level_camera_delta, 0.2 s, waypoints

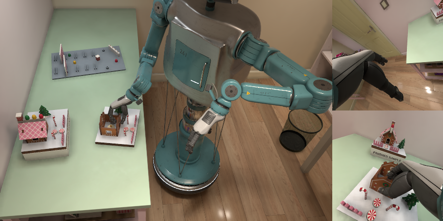R -171 1082 923, -3 93 -36, -100 0 8, 20, tips 15 29 124, 21 65 125, 4 64 125. L 168 849 648, 0 100 0, 69 0 72, 96, tips 15 12 123, 21 -106 124, 4 -106 125. Base. Camera 1162, 4 73 68, 100 -6 0

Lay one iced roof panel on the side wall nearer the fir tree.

R500487500500500500502t500499500i500501500m500501500 B500500500
